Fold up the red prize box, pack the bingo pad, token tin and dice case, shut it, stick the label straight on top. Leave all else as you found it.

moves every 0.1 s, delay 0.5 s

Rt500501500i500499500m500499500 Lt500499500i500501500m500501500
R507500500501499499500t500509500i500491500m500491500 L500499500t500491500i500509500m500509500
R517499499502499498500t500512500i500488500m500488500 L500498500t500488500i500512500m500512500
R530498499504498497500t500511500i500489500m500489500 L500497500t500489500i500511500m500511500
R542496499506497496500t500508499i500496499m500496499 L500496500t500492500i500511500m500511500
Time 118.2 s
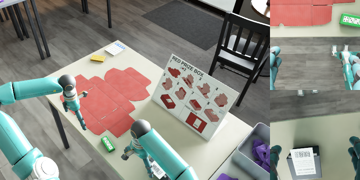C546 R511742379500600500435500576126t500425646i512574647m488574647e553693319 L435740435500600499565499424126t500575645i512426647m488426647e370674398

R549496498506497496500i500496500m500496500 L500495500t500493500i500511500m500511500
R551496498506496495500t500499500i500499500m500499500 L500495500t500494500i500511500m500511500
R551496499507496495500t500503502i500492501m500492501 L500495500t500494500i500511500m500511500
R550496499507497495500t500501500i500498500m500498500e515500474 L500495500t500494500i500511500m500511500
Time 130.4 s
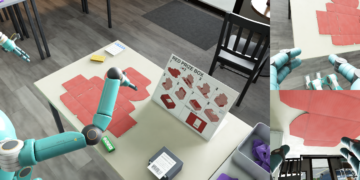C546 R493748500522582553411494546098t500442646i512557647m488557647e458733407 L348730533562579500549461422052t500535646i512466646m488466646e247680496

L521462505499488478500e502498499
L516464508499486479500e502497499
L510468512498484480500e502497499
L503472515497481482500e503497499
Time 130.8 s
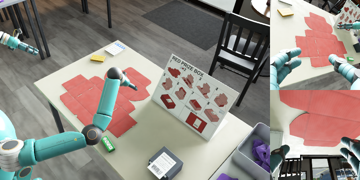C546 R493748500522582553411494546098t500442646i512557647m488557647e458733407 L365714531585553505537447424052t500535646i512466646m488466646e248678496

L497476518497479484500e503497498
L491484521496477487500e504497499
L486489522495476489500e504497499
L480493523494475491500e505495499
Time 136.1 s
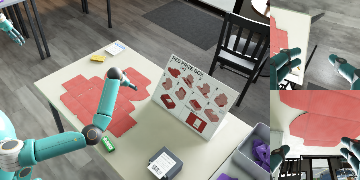C546 R493748500522582553411494546098t500442646i512557647m488557647e458733407 L331718560536593502425528560052t500535646i512466646m488466646e255694518

L556532517499502492500e537532519
L564528510500503493500e544526518
L570525503502504494500e549523515
L574521495504506496500e553518511
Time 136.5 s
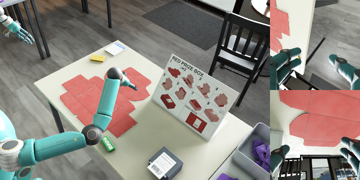C546 R493748500522582553411494546098t500442646i512557647m488557647e458733407 L337728574552585501428543555052t500535646i512466646m488466646e259712529

L577516487505507497500e556513507
L578511481506507498500e557508502
L575506475508508498500e556502499
L572501471509508499500e553497494
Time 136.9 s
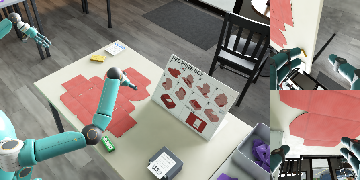C546 R493748500522582553411494546098t500442646i512557647m488557647e458733407 L359741583563578497436554555052t500535646i512466646m488466646e275727539

L567497468510508499500e550495491
L561493466511508499500e547492489
L554492466511507499500e540492487
L548490467510507499500e537489486
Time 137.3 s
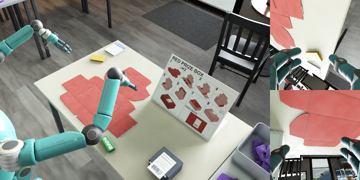C546 R493748500522582553411494546098t500442646i512557647m488557647e458733407 L396750580567574495445553565052t500535646i512466646m488466646e299733542

L541490469509506499500e531489486
L534491473508505499500
L527491477507504499500
L520494482506503499500
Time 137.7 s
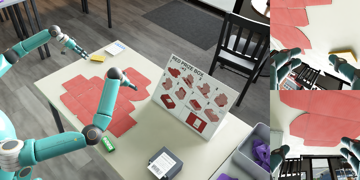C546 R493748500522582553411494546098t500442646i512557647m488557647e458733407 L425749566567574497455544578052t500535646i512466646m488466646e322731539

L513495488504503499500
L507497493
L502499498501500500500
L500500500
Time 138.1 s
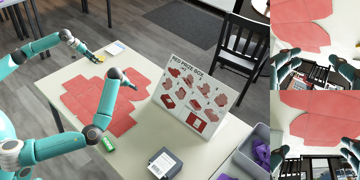C546 R493748500522582553411494546098t500442646i512557647m488557647e458733407 L442745555568574501462534586052t500535646i512466646m488466646e336726533

hold
hold
R501510500 L500511500
R502522500 L500524500
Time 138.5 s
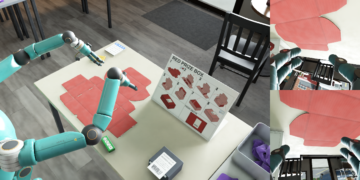C546 R493748500522582553411494546098t500442646i512557647m488557647e458733407 L450743548568573503467527590052t500535646i512466646m488466646e342725530

R503535500 L500539500e492518505
R502542500 L500547500
R501539500 L499546499500501500500
R501531500 L500538499
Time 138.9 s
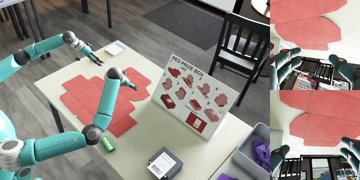C546 R493748500522582553411494546098t500442646i512557647m488557647e458733407 L451743548568573504466527590052t500535646i512466646m488466646e342725530

R501524500 L500529500
R500520500 L500522500
R500514500 L500516500
R500509500 L500511500
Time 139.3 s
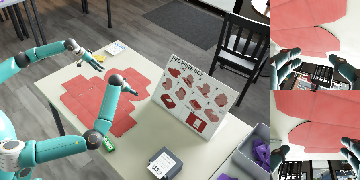C546 R494759500522582553411494546098t500442646i512557647m488557647e458740404 L451755548568573504466527590052t500535646i512466646m488466646e339732532

R500505500 L500506500
hold
hold
hold
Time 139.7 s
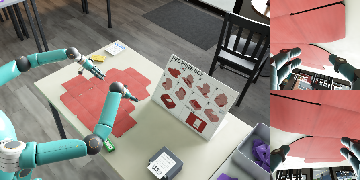C546 R494773500522582553411494546098t500442646i512557647m488557647e458746402 L450771547568573503467527590052t500535646i512466646m488466646e338740532

hold
R500501500 Lt500501499
R500502500
R500503500
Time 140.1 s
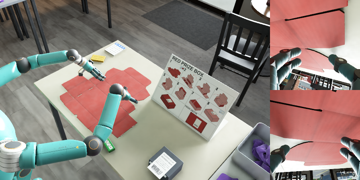C546 R494775500522582553411494546098t500442646i512557647m488557647e457748402 L450774547568573504467527591052t500535646i512466646m488466646e338741532

R500502500
R500502500 L499502500
Lt500501501
hold
L500502500t500502501
Ri500501500
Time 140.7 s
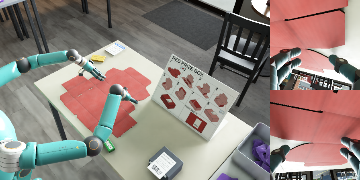C546 R494776500522582553411494546098t500442646i512557647m488557647e457748402 L451774547568573504467527591052t500535645i512466646m488466646e338741532

hold
R498502501 L502502496499500500500
R493503502 L504503490
R486504505501499500500 L507504484497501501500
R480505511501499501500 L509504480495501502500t500501501
R479505518501499502500 L505505489t500500501
R483504525501499502500 L497507509501500499500
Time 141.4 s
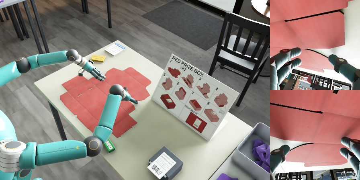C546 R494776500522582553412493546098t500442646i512557647m488557647e457748402 L450774547568573504467526591052t500535645i512466646m488466646e337741532

R482504526502499503500 L487507522502499500500
R476504522502499504500t500505501 L478505523500499504500
R471504513499499506500t500506501 L472504514498499506500
R468504503496499509500t500508501 L468504503497499507500t500506500
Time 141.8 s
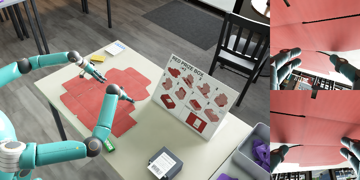C546 R488777503521581555411492545101t500439645i512557647m488557647e457750402 L453773541568574501467529590055t500537646i512466646m488466646e340741530

R467504495493499511500t500509501 L467505494495499508500t500507500
R468504489490499512500t500509501 L469505489493499511500
R470505487489500513500t500508501 L472505486491499513500t500506501
R472505485488500513500 L474505485490499515500t500506501
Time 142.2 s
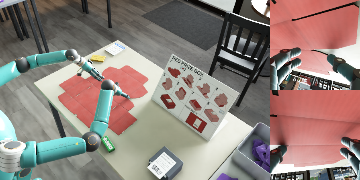C546 R479776512518581556411489544103t500437645i512558647m488557647e454750409 L447774548566575503466526590049t500532645i512466646m488466646e336741532

R473506484487500513500 L475506484490500515500
R475506485487501514500 L476506483489500515500
R476506484488501513500t500503502 L477506482489499514500
R475507483488500512500 L477507481490499514500
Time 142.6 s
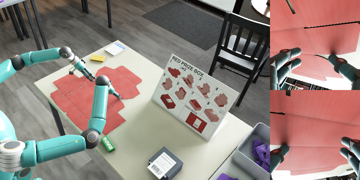C546 R468775509509587548412485544099t500441645i512558647m488557647e453749412 L435774545559581499463527589052t500534645i512466646m488466646e328740536

R475507481489500511500t500501502 L476506480490500513500
R474507479491501510500 L475506478491500512500
R476507480494501508500t500500501 L478506480492500510500t500505502
R481507483496501507500 L483505484494499508500
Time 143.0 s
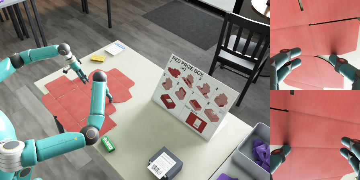C546 R456774501495595530415480549096t500444645i512558647m488557647e452746415 L423773537539591487456531584053t500536645i512466646m488466646e328737537

R488507489497501506500t500499500 L489505489495499505500
R494507495 L494506495t500504501
Rt500498500 L497506498498500501500
Rt500498500 L499506499
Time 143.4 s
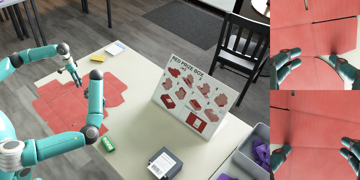C546 R446774493485597517417479551096t500444646i512558647m488557647e452746416 L413773528524594477451533581053t500536645i512466646m488466646e327736537

hold
hold
R499494499t500498499e504490497 L500492500
R499480499e507475496 L500479500
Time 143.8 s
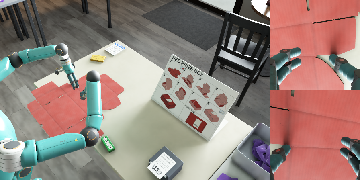C546 R442774489483598514418478552097t500443646i512558647m488557647e452748414 L409773525519594473449533579053t500536646i512466646m488466646e326736538

R500469500e507466497 L500468500t500500499
R500469500e504468499 L499469499t500497499
R500481500e502479499 L500481500
R500494500
hold
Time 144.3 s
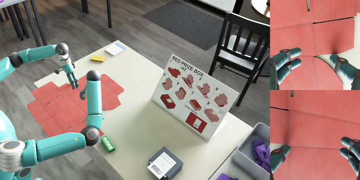C546 R441772489481597513418477552098t500442646i512558647m488557647e453746414 L409771524518594472449533579056t500539647i512466646m488466646e326736537

Lt500499500
B499500500
R500500500 B491498498
B477495495
